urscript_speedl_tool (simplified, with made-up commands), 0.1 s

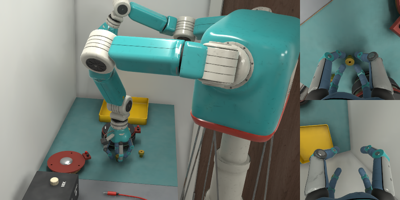R -180 502 1479, -41 91 8, -55 -32 77, 70, tips 0 -42 124, 41 0 123, 0 42 123, -42 0 123. L -63 777 1117, 1 100 1, -97 1 -25, 35, tips 0 24 123, 23 0 123, 0 -24 123, -24 0 123. Base. Camera 801, 3 44 90, 100 -7 0

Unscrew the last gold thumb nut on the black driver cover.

right: speedl(in_tool([0.000, 0.000, 0.000, 0.00, 0.00, 0.00]), a=5)
right: rq_move(114)
right: set_thumb([0.000, 0.000, 0.000])
right: set_index([0.000, 0.000, 0.000])
right: set_middle([0.000, 0.000, 0.000])
right: set_ring([0.000, 0.000, 0.000])
left: speedl(in_tool([0.002, 0.002, -0.039, 0.01, 0.01, 1.13]), a=5)
left: rq_move(182)
left: set_thumb([0.000, 0.000, 0.000])
left: set_index([0.000, 0.000, 0.000])
left: set_middle([0.000, 0.000, 0.000])
left: set_ring([0.000, 0.000, 0.000])
set_base([0.000, 0.000, 0.00])
